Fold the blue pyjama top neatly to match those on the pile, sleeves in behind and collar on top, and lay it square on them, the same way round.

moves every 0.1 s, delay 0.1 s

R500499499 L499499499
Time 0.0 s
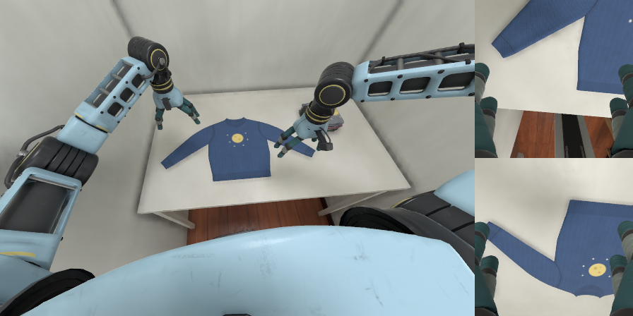C560 R550602324500600500402500481112t519434631i519566631m481566631r481434631e609515286 L447602353500600500598500519112t519566631i519434631m481434631r481566631e413565286

B503499499
B511496496
L500500499 B522492491
B533488487
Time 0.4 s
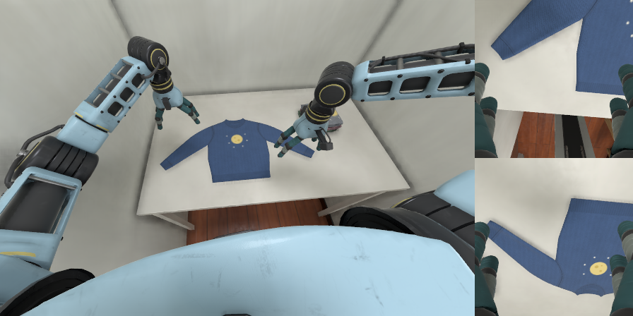C560 R550601324500600500402500481112t519434631i519566631m481566631r481434631e609515287 L447602353500600500598500519112t519566631i519434631m481434631r481566631e413565287

R501502504 B541486484
B546484483
B548483482
B547482482
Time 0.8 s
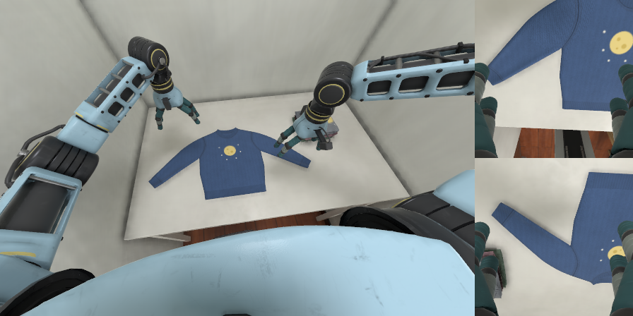C560 R550602324500600500402500481112t519434631i519566631m481566631r481434631e608515284 L447602353500600500598500519112t519566631i519434631m481434631r481566631e412564283

B544484482
B538486485
B529490489
B518493493
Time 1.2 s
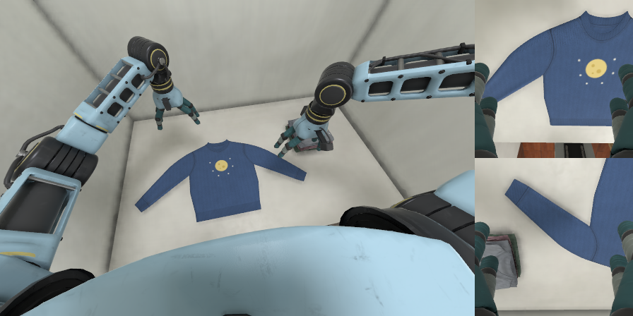C560 R550602323500600500402500481112t519434631i519566631m481566631r481434631e608515283 L447602352500600500598500519112t519566631i519434631m481434631r481566631e412565283

R498498495 B508497497
hold
hold
hold
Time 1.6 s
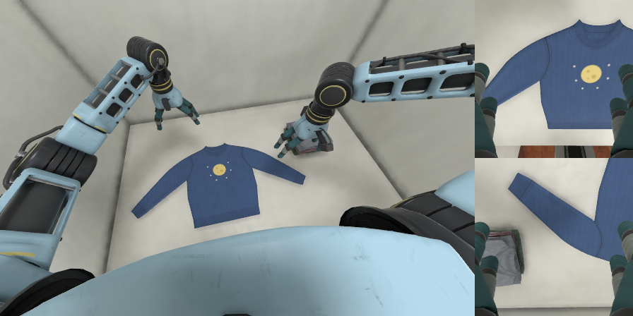C560 R550601323500600500402500481112t519434631i519566631m481566631r481434631e609515285 L447602352500600500598500519112t519566631i519434631m481434631r481566631e412565286

L500501502
hold
hold
hold
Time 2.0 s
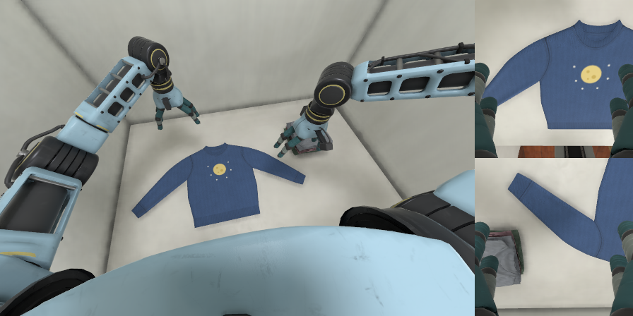C560 R550602323500600500402500481112t519434631i519566631m481566631r481434631e608515285 L447602353500600500598500519112t519566631i519434631m481434631r481566631e413564286

hold
Re503508502
R499500499e510522502
Re514534502
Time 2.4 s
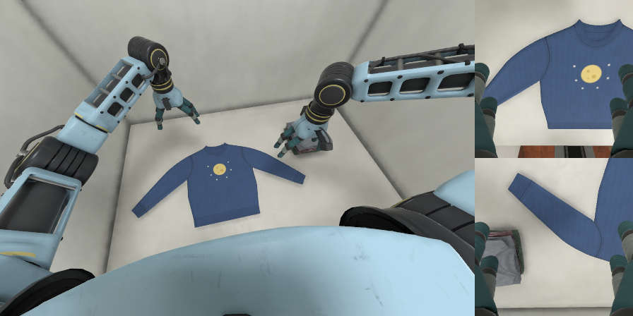C560 R550602324500600500402500481112t519434631i519566631m481566631r481434631e609515286 L447602353500600500598500519112t519566631i519434631m481434631r481566631e413565286

Re514538501
Re511537501
Re508533501
Re507529500
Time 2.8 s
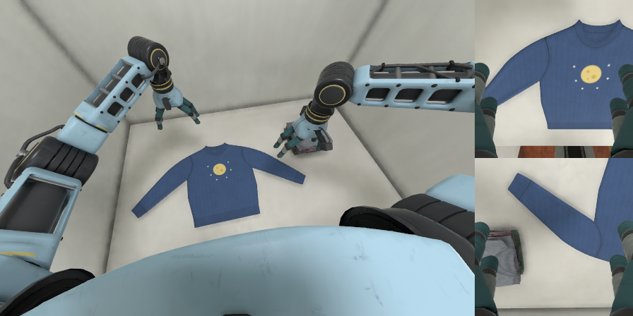C560 R550602323500600500402500480112t519434631i519566631m481566631r481434631e613527286 L447602353500600500598500519112t519566631i519434631m481434631r481566631e413564286

Re505525500
hold
hold
R500499499
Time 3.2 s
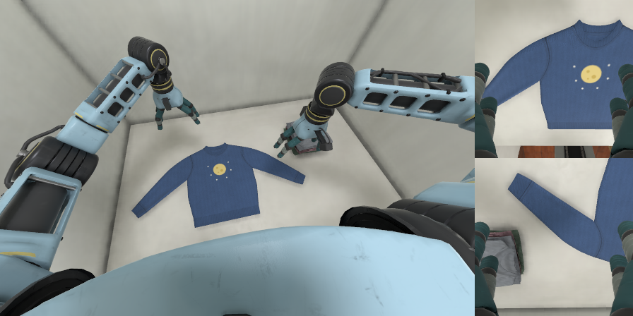C560 R550602324500600500402500481112t519434631i519566631m481566631r481434631e616536286 L447602353500600500598500519112t519566631i519434631m481434631r481566631e413565286

hold
hold
R500499499500501500500
R503499501500504500500
R510499504501510499500
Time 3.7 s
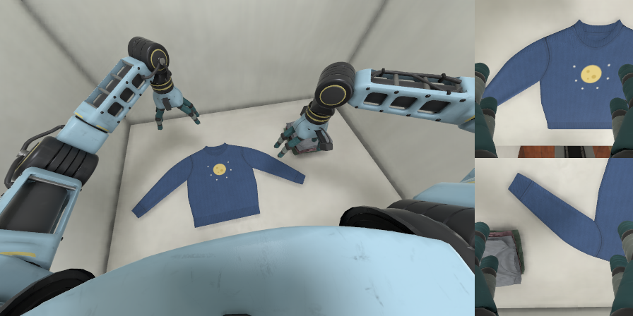C560 R550602324500600500402500482112t519434631i519566631m481566631r481434631e616536285 L447602353500600500598500519112t519566631i519434631m481434631r481566631e413565286

R518499507502518498500
R527499511502527498500
R535499513503536499500e510503480
R542500514503544500500e511504476
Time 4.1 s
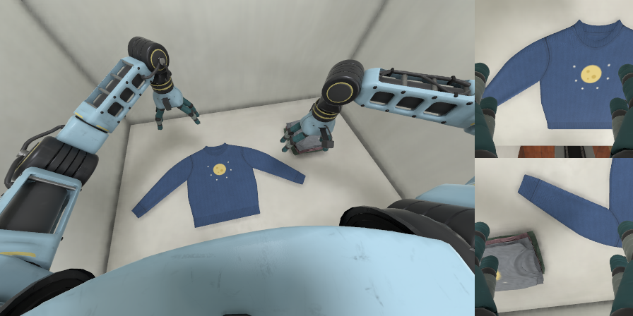C560 R557602327501600501400501504112t519434631i519566631m481566631r481434631e618537283 L447602353500600500598500519112t519566631i519434631m481434631r481566631e413565286

R546502513503551501500e511510474
R547505510501557502500
R546511508500562504500
R540517505498565506500e507531476 Le501500500
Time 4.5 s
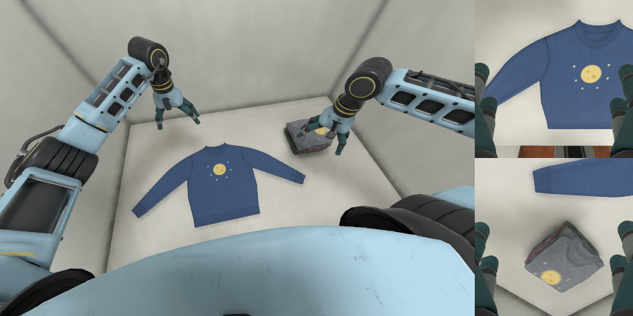C560 R572603332500600503420499560112t519434631i519566631m481566631r481434631e622541273 L447602353500600500598500519112t519566631i519434631m481434631r481566631e413565286

R530524503496567508500e503539480
R514531502493567510500e497547489
R497536503490565511500e491551497
R478539505488561511500e484553507
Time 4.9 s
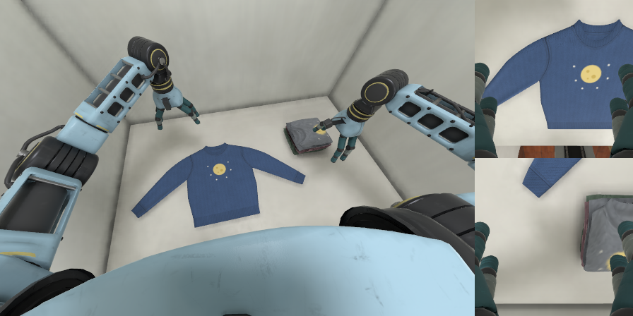C560 R581613333489599499496501600112t519434631i519566631m481566631r481434631e622558266 L447602353500600500598500519112t519566631i519434631m481434631r481566631e412565286

R459538508486557511500e477553517
R441533512484551509500e470550528
R427526515483545507500e463544538
R418517516484539503500e458535546
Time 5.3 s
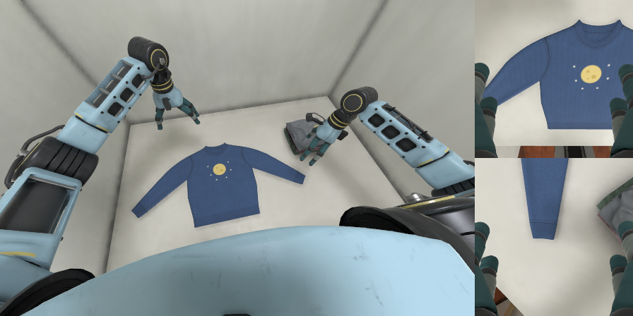C560 R568624336476597492549518585112t519434631i519566631m481566631r481434631e617571270 L447602353500600500598500519112t519566631i519434631m481434631r481566631e412565286

R414508516486534499500e454524550
R414500515489529495500e452513553
R418492514492526491500e451502553
R425487513496523488500e452493550
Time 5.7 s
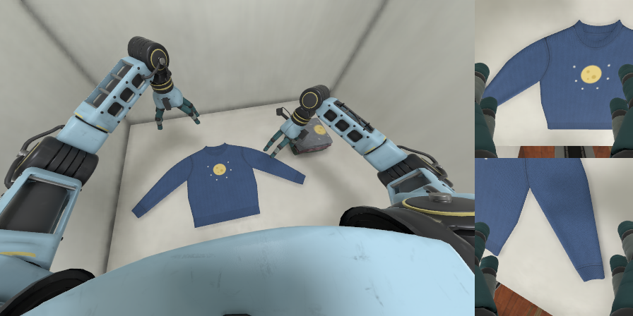C560 R540627342474596486578529556112t519434631i519566631m481566631r481434631e602581286 L447602353500600500598500519112t519566631i519434631m481434631r481566631e413565286

R435484512500520487500e454485546
R445482510503518486500e458480540
R456482509506516487500e463478533
R465482508507515488500e468478527
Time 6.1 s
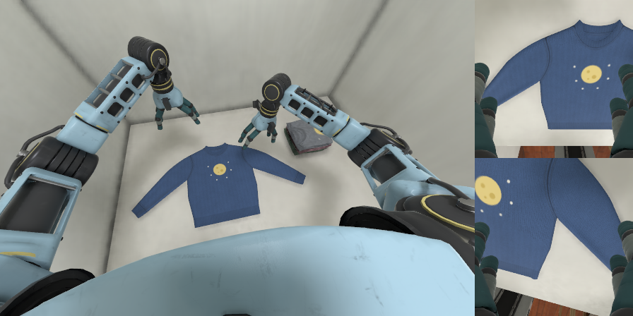C560 R519623346487599489592516535112t519434631i519566631m481566631r481434631e587578302 L447602352500600500598500519112t519566631i519434631m481434631r481566631e413565286

R474485507507512490500e474480521
R482488506507510492500e479483516
R488491504505506494500e485488510
R494494502503504497500e491493506
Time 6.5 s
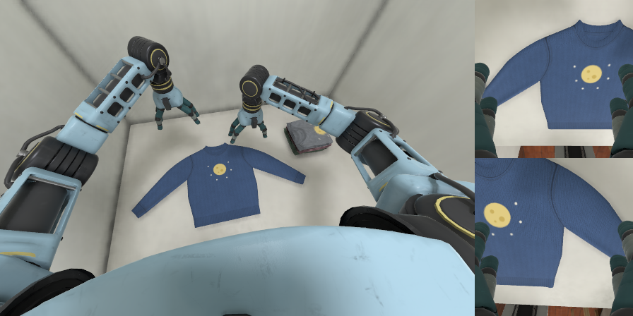C560 R510618349498600498597502522112t519434631i519566631m481566631r481434631e577571310 L447602352500600500598500519112t519566631i519434631m481434631r481566631e413565286

hold
hold
R500499499
hold
hold
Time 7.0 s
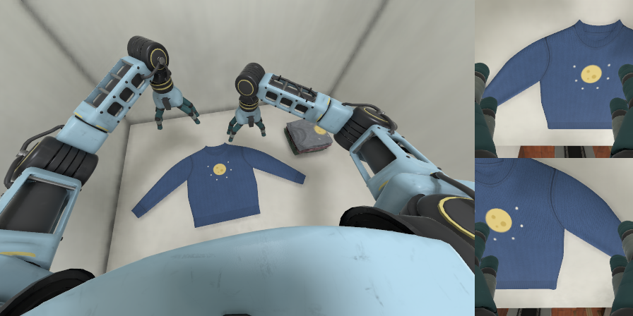C560 R509617350500600499598500520112t519434631i519566631m481566631r481434631e575569311 L447602352500600500598500519112t519566631i519434631m481434631r481566631e413565286

hold
hold
R500499498
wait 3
Rt500512500i500488500m500488500r500512500 L500500499500499500500t500488500i500512500m500512500r500488500
L500500499500498500500e500496501
R500500499t500511500i500489500m500489500r500511500 L500501499500495500500t500489500i500511500m500511500r500489500e499494501
R500501499t500511499i500490499m500490499r500510499 L500502498500492500500t500489500i500511500m500511500r500489500e498494501
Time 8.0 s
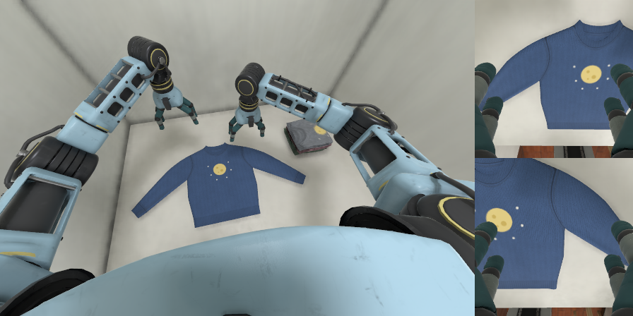C560 R509617349500600499598500520097t519444632i519557632m481557632r481443632e575569311 L447602352500600500598500520098t519557632i519442632m481442632r481558632e413564286

R500502499t500511500i500489500m500489500r500511500 L501503498500489500500t500489500i500511500m500511500r500489500
R500503500t500511500i500489500m500489500r500511500 L501504498500487500500t500489500i500511500m500511500r500489500
R500504500t500512500i500489500m500489500r500511500 L501505498500484500500t500489500i500510500m500510500r500490500
R500505500t500510500i500489500m500489500r500511500 L501506498500481500500t500489500i500511500m500511500r500489500
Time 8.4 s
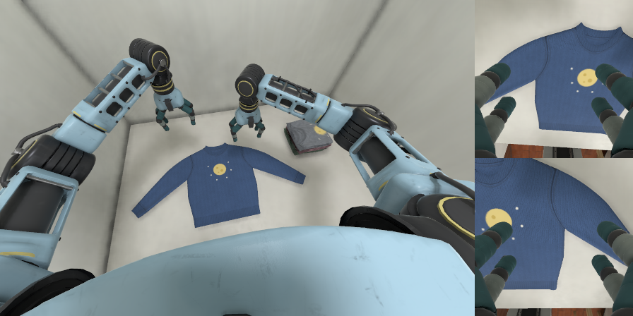C560 R509618350500600499598500520069t519458631i519544631m481544631r481456631e575569311 L447604352500600500594500533070t519542631i519456631m481456631r481544631e412564286

R499505500t500505500i500491500m500491500r500509500 L501507498500478500500t500496500i500510500m500510500r500490500
R499505501t500503500i500495500m500495500r500505500 L501508498500477500500t500496500i500504500m500504500r500496500
R499506501t500504499i500495499m500495499r500505499 L502509498501476500500t500498499
R499507501t500513498i500483497m500483497r500517497 L502510498501476500500t500491498i500510498m500510498r500490498
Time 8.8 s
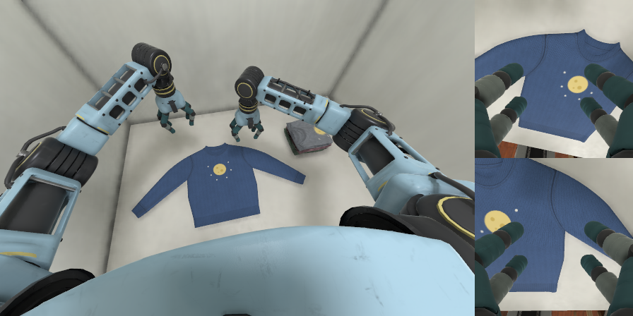C560 R509619350500600499598500520053t519466631i519535631m481535631r481465631e575570311 L448606352500600499585500553054t519535632i519465632m481465632r481535632e413565286

R499508501t500500501i500499500m500499500r500501500 L502512498500476500500t500499500i500501500m500501500r500499500
R499509501t500496501 L502513498500476500500i500501500m500501500r500499500
R498509502501500500500 L502513498500476500500t500504501i500497500m500497500r500503500
R498510502 L502514498500476500500i500499500m500499500r500501500
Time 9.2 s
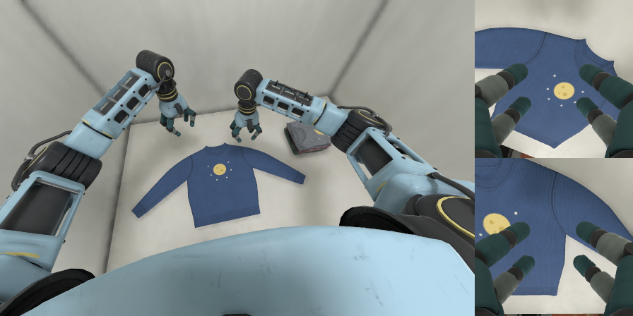C560 R508622351500600499598500520044t519469631i519529631m481529631r481471631e574571311 L448610352500600500567500575047t519531631i519468631m481468631r481532631e413568285

R498510502 L502515497500476500500
R498511501 L502515497500476500500
R498511502 L502516497500476500500
R497511502 L502516498500476500500
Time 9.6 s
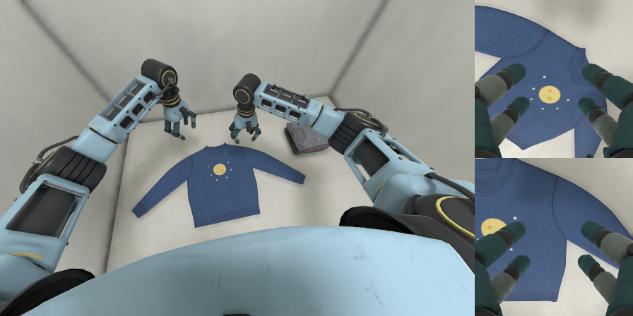C560 R508626352500600500598500520049t519467631i519532631m481532631r481468631e573572311 L449615352500600499543500590050t519533631i519467631m481467631r481533631e414571284

R497511502 L502516498500476500500
R497511502 L502516498500476501500e507511497
R497511502 L502515498501476501500e507511497
R497511502 L502516497501476500500
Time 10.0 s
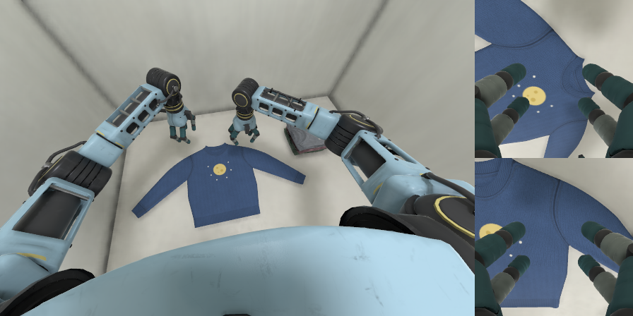C560 R507630353500600500598500520049t519467631i519533631m481533631r481467631e571573311 L450621351500600499516501599050t519533631i519467631m481467631r481533631e416574283

R497511501 L502515497501476500500
R496511501 L502516497500476500500
R496511501 L502516497500476500500
R496511502 L502516498500476500500
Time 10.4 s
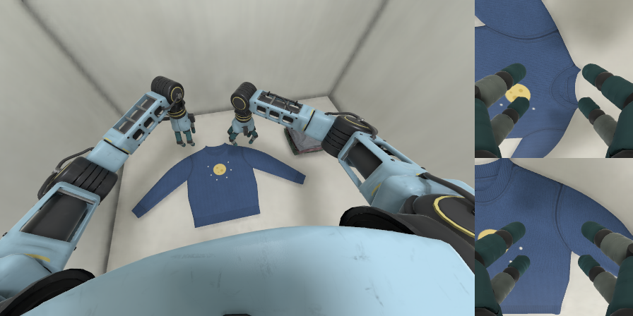C560 R506634354500600500598500520049t519467631i519533631m481533631r481467631e569574310 L450626351500600500487500599050t519533631i519467631m481467631r481533631e417577282

R496511502 L502516498500476500500
R496511501 L502515498500476500500
R495510501 L502516497500476500500
R496511501 L503515497500476500500
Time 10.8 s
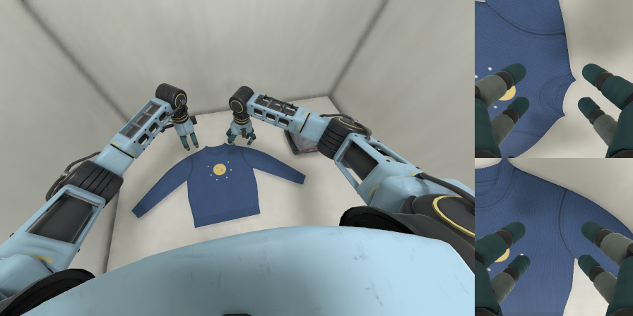C560 R504638355500600500598500520049t519467631i519533631m481533631r481467631e566576310 L451632350500600500460500592050t519533631i519467631m481467631r481533631e419580281

R495511501 L503516498500476500500
R495511501 L502516498500476500500
R495511501 L502516498501476500500
R495511501 L502515497501476500500
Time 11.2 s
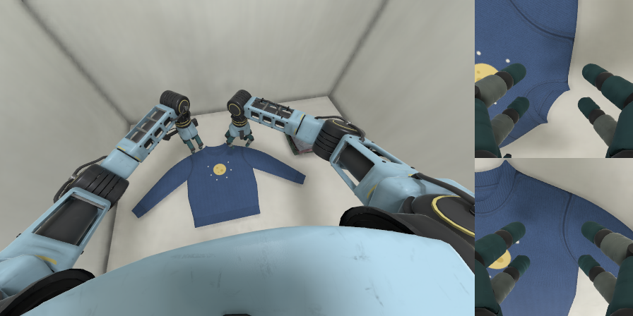C560 R502642356500600500598500520049t519467631i519533631m481533631r481467631e563577310 L452637350500600499436501576050t519533631i519467631m481467631r481533631e421582280

R495511501 L502515497500477500500
R495510501 L502515498500477500500
R495510501 L502514498500476500500
R495509501 L502514497500476501500e511508497
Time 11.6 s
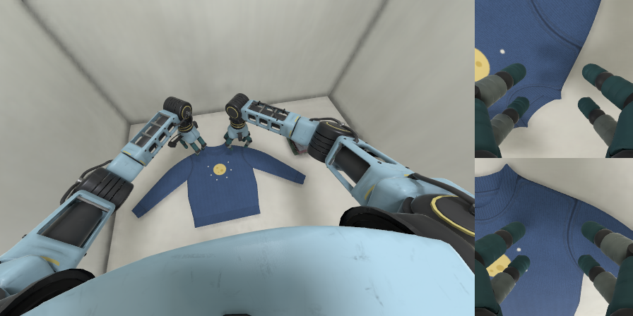C560 R501646357500600500598500520049t519467631i519533631m481533631r481467631e560578309 L453643350500600500417501556050t519533631i519467631m481467631r481533631e423585279

R495508500 L502512498500476501500
R496507500 L502512498500476500500
R497507500 L502510498501476500500
R496507500 L502509498501476500500
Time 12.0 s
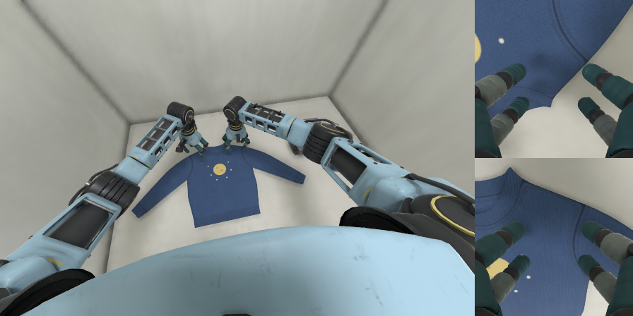C560 R499649357500600500598500520049t519467631i519533631m481533631r481467631e557579309 L453648349500600499405500530050t519533631i519467631m481467631r481533631e426587278

R496506500 L501508498500477500500e502499501
R497505500 L500508498500478500500e501498502
R498504500 L500506498500480500500
R498503500 L501505498500483500500
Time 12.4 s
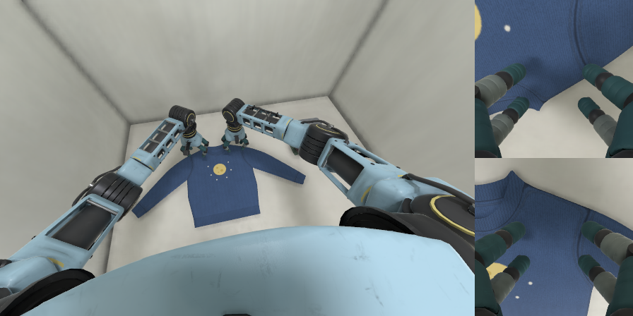C560 R498651358500600500598500520049t519467631i519533631m481533631r481467631e555579309 L454651349500600500400500503050t519533631i519467631m481467631r481533631e427588278

R498502499 L501504498500486500500
R499502499 L501503498500489500500
R499501499 L500502499500492500500
L500501499501495500500
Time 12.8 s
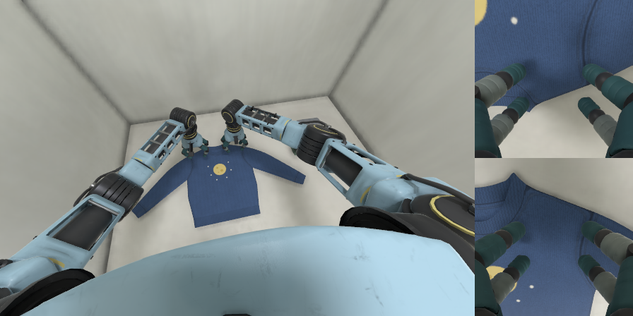C560 R497653358500600500598500520049t519467631i519533631m481533631r481467631e553579308 L454653349500600499401500483050t519533631i519467631m481467631r481533631e428588277

hold
hold
hold
L501499499500500500500
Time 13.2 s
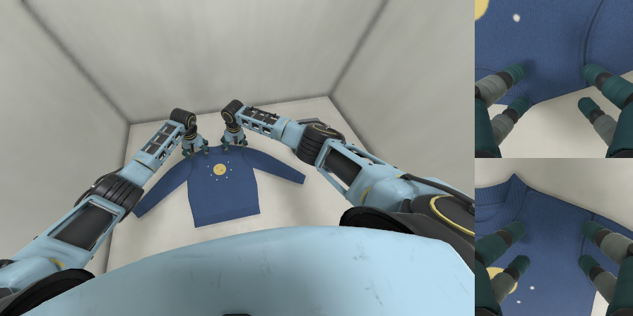C560 R497653358500600500598500520049t519467631i519533631m481533631r481467631e553579308 L454653349500600500402500480050t519533631i519467631m481467631r481533631e428589277

hold
R500500499
R500501499 L500500498
R500503499 L500502498
R500505498 L501505499
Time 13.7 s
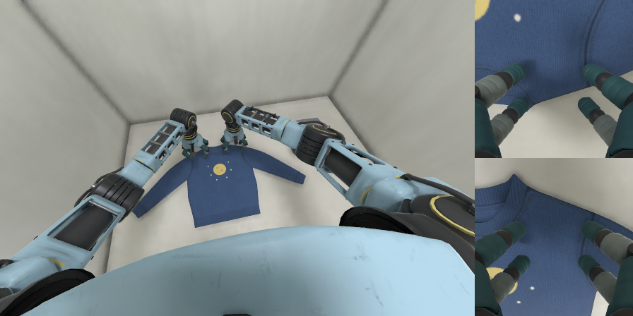C560 R497653358500600500598500520049t519467631i519533631m481533631r481467631e553579308 L454653349500600500402500480050t519533631i519467631m481467631r481533631e428589277

R500506498 L501507499
R499508498 L502508499
R499509499 L502509499
R499509499 L502509499
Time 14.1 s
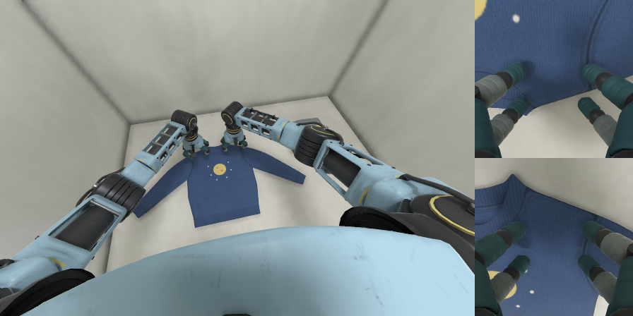C560 R496655358500600500598500520049t519467631i519533631m481533631r481467631e552580308 L454655349500600500402500480050t519533631i519467631m481467631r481533631e429589277

R500509499 L501509499
R500508498 L501508498e502496505
R500507498 L501507498e501495505
R500505499 L500504499
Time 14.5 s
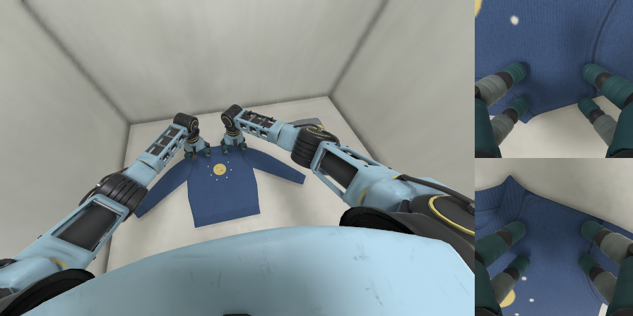C560 R496659358500600500598500520049t519467631i519533631m481533631r481467631e549581307 L455659349500600500402500480050t519533631i519467631m481467631r481533631e430588278

L500503499
hold
hold
hold
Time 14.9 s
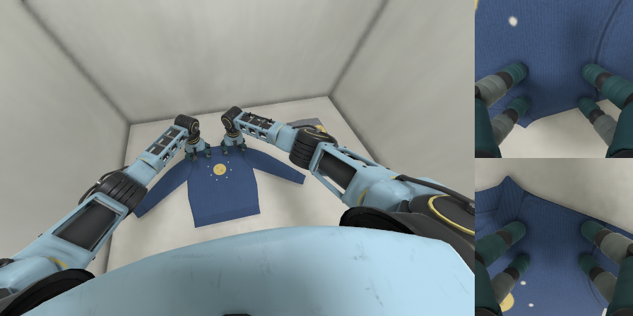C560 R496660358500600500598500520049t519467631i519533631m481533631r481467631e548581307 L455660349500600500402500480050t519533631i519467631m481467631r481533631e430588278

hold
hold
L500499498
hold
hold
L500499498
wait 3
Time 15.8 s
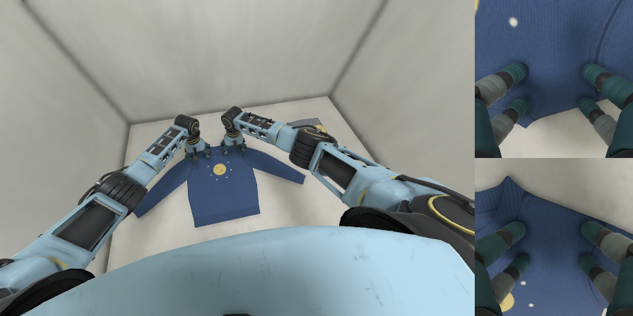C560 R496660358500600500598500520049t519467631i519533631m481533631r481467631e548581307 L455660349500600500402500480050t519533631i519467631m481467631r481533631e430588278

R500500499
R500501499 L500500499
L500501499
R500501499
L500501499
Rr500499500
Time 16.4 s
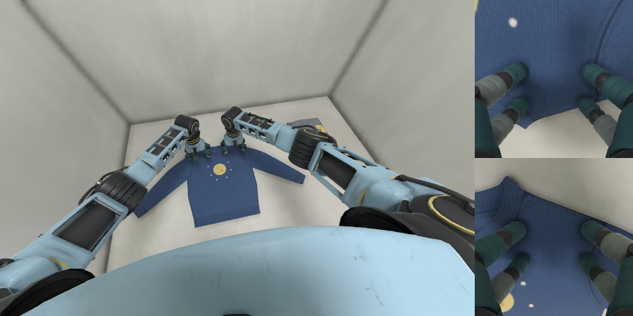C560 R496661358500600500598500520049t519467631i519533631m481533631r481467631e548581307 L455661349500600500402500480050t519533631i519467631m481467631r481533631e430588278

hold
Rm500501500
hold
Ri500501500
R499501498t500505500i500495500m500495500r500505500 L501500499t500495500i500505500m500505500r500495500
R497501498 L504500499
R496501498t500505500i500495500m500495500r500505500 L505500500t500495500i500505500m500505500r500495500
R496501498t500506500i500495500m500495500r500505500 L505500500t500495500i500505500m500505500r500495500
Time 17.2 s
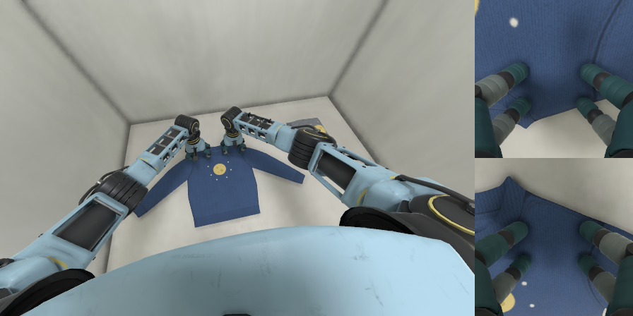C560 R495661358500600500598500520044t519470631i519530631m481531631r481470631e547581307 L455661349500600500402500480045t519530631i519469631m481470631r481530631e430588279

R497501498t500505500i500495500m500495500r500505500 L505500500t500495500i500505500m500505500r500495500
R497501498t500506500i500494500m500495500r500505500 L505500500t500494500i500505500m500505500r500495500
R497501498t500506500i500494500m500495500r500505500 L505501500t500494500i500505500m500505500r500495500
R496501498t500506500i500494500m500495500r500505500 L504501500t500494500i500505500m500505500r500495500
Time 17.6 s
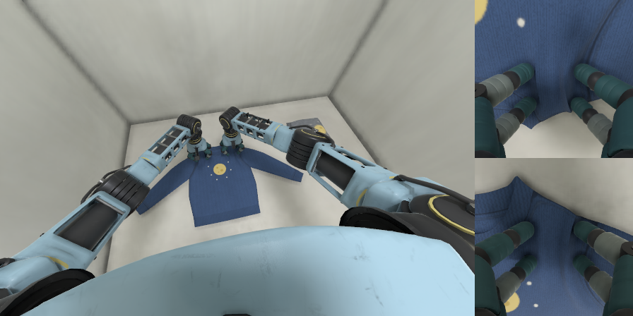C560 R494661358500600500598500520033t519475631i519525631m481526631r481475631e546581307 L457660350500600500402500480034t519525631i519475631m481475631r481525631e432588279

R496501498t500506500i500494500m500495500r500505500 L504500500t500494500i500505500m500505500r500495500
R497501498t500506500i500494500m500495500r500505500 L504500500t500494500i500505500m500505500r500495500
R497501498t500506500i500494500m500495500r500505500 L505501499t500494500i500505500m500505500r500495500
R497501498t500506500i500494500m500495500r500505500 L505501499t500494500i500505500m500505500r500495500
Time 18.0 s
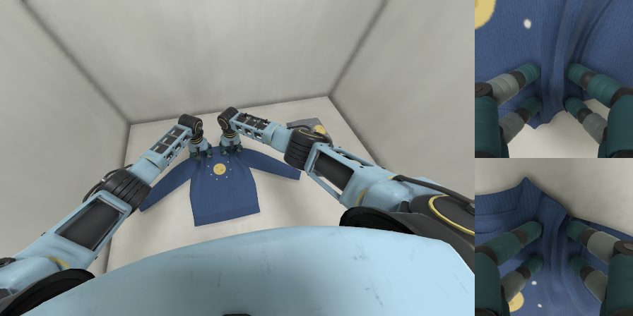C560 R492660358500600500598500520020t519482632i519518631m481521631r481481631e545581307 L458660350500600500402500480022t519518631i519480631m481480631r481519631e433587280

R497501498t500506500i500494500m500495500r500505500 L505501499t500494500i500505500m500505500r500495500
R497501498t500506500i500494500m500495500r500505500 L504501500t500494500i500505500m500505500r500495500
R497502498t500507500i500494500m500495500r500505500 L504501500t500494500i500505500m500505500r500495500
R498502498t500507499i500494499m500494500r500505500 L504501500t500494500i500505500m500505500r500495500
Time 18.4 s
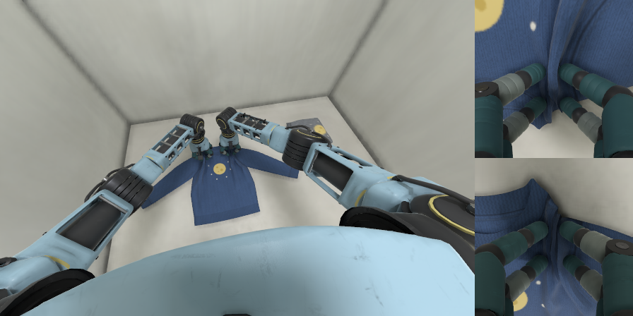C560 R491660357500600500598500520008t519488632i519512632m481516631r481486631e543581307 L460660350500600500402500480009t519511631i519486631m481485631r481514631e434587280

R499502498t500505499i500493499m500494500r500505500 L504501500t500494500i500506500m500506500r500494500
Rt500501499i500497499m500494500r500505500 Lt500493500i500506500m500506500r500494500
R500502499m500494500r500505500 Lt500498499i500507499m500507499r500494499
Rm500493499r500506500 L501502499i500503499m500508499r500493499
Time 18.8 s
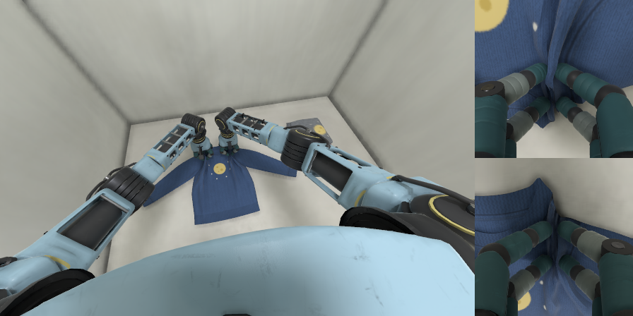C560 R490660357500600500598500520004t519491632i519511632m481512632r481491632e542580307 L460660351500600500402500480003t519507633i519488632m481489632r481510632e435587281

Rm500497499r500507499 Lr500492498
Rt500508496i500487494m500487494r500512494 Lt500489495i500513494m500512494r500487494
Rt500520489i500470482m500469481r500529481 Lt500477488i500531482m500529481r500470481
Rt500530481i500458467m500457466r500541466 Lt500468478i500543466m500542465r500458464
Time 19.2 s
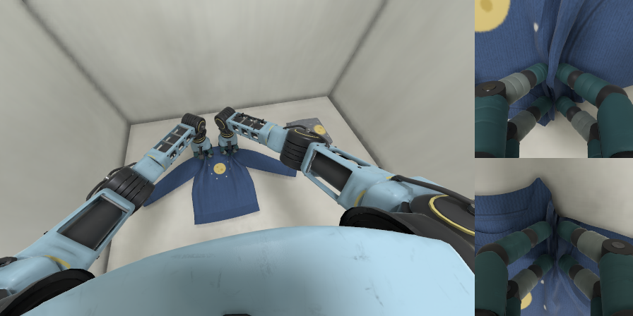C560 R490660357500600500598500520002t519491631i519510632m481511632r481493632e542580307 L461660351500600500402500480002t519507632i519489632m481491632r481509633e435587281

Rt500531478i500456462m500455461r500543461 Lt500466475i500545461m500545460r500456460
Li500545462
Ri500457463 Lm500544461
hold
R501501498 L500501499
R501498498 L500498499
R501494498 L500493499
R501489499500499501500e508495505 L500488499
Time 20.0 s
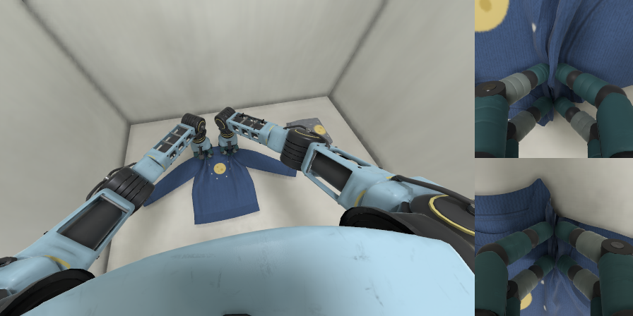C560 R490660357500600500598500520001t518492631i519509631m481510632r481494631e542580306 L461660351500600500402500480000t519507632i519490631m481491632r481508632e435587281

R501484499500498502500 L500484499501501499500
R501479499501496504500 L499479499503504497500
R501475499502494506500 L499476499504506495500
R501472500503492508500 L499473499506508494500
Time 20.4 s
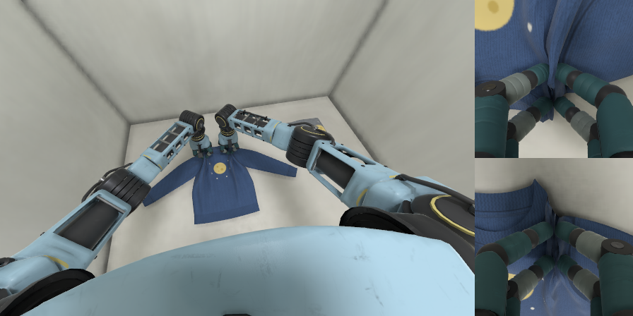C560 R490655357497600501597503523000t518492631i519509631m481510632r481494631e549579308 L461654350502600502402502483000t519507632i519490631m481491632r481508632e430587279

R502471500504491509500 L499471499507509493500
R502472500504490510500 L499472499508511492500
R502473499504489511500 L499473499508511492500
R502477499503490510500 L499477499507510493500
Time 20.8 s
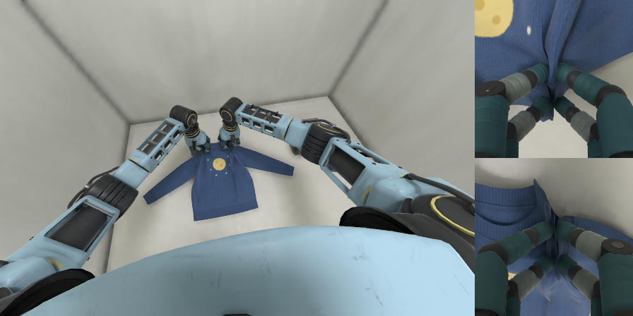C560 R490645357486599505594511533000t519492630i519509631m481509632r481493631e560578309 L460645351511599510401512494000t519506632i519490631m481491632r481507632e422589275

R502481499503492508500 L499481499506508494500
R501489499502495505500 L499489499
R500494499501497502500t500530479
hold
